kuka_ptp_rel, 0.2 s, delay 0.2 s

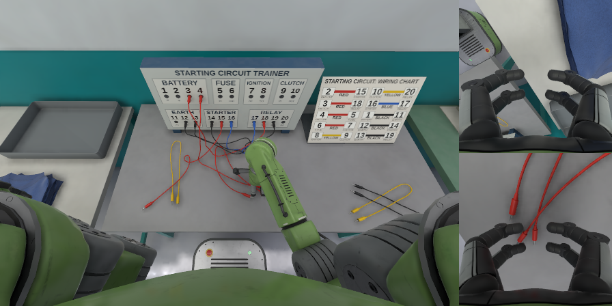R joints -20 -48 84 59 37 -119 60, 374 -109 862, 0 -7 -100, 100 0 0, 33, tips 19 -25 131, 18 24 131, -18 24 131, -18 -24 130. L joints 71 2 71 35 130 141 -61, 252 643 976, 6 -4 -100, 45 89 -1, 33, tips 19 25 131, 18 -24 131, -18 -24 131, -18 24 131. Torso joints 760. Base. Head 0 60. Camera 98 2 1590, 50 0 -87, 0 -100 0

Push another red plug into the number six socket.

R: PTP_REL {A1 3.90, A2 8.50, A3 -1.56, A4 -11.16, A5 6.85, A6 -5.28, A7 1.22}
R: GRIP(18.7)
R: SET_index({index_x 0.0, index_y -3.1, index_z 0.0})
R: SET_middle({middle_x 0.0, middle_y -3.1, middle_z 0.0})
R: SET_ring({ring_x 0.0, ring_y 3.1, ring_z 0.0})
L: PTP_REL {A1 0.10, A2 -0.12, A3 0.13, A4 0.03, A5 0.00, A6 0.05, A7 -0.12}
L: GRIP(32.9)
